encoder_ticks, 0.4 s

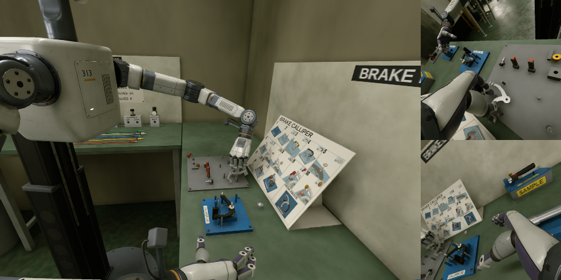R joints -2 40 -4 93 105 -37 6, 538 -264 84, 18 91 -36, 98 -20 0, 96, tips 15 -12 123, 21 106 124, 4 106 125, -13 107 122, -28 104 102. L joints 75 29 -94 59 116 -73 -91, 586 160 51, 2 11 -99, 40 91 11, 9, tips 15 -30 125, 16 -63 126, 7 -43 74, -10 -40 66, -21 -39 60. Torso joints 789. Base. Camera 520 -575 474, -6 93 -37, 100 8 2
2023,2507,1998,3108,3241,1632,2113,96,15,-12,123,21,106,124,4,106,125,-13,107,122,-28,104,102,2896,2376,983,2721,3365,1217,1013,9,15,-30,125,16,-63,126,7,-43,74,-10,-40,66,-21,-39,60,789,0,0,2048

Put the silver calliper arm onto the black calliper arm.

2023,2507,1998,3108,3241,1632,2114,96,15,-12,123,21,106,124,4,106,125,-13,107,122,-28,104,102,2871,2358,987,2682,3359,1221,981,9,15,-30,125,16,-63,126,7,-43,74,-10,-40,66,-21,-39,60,789,0,0,2048
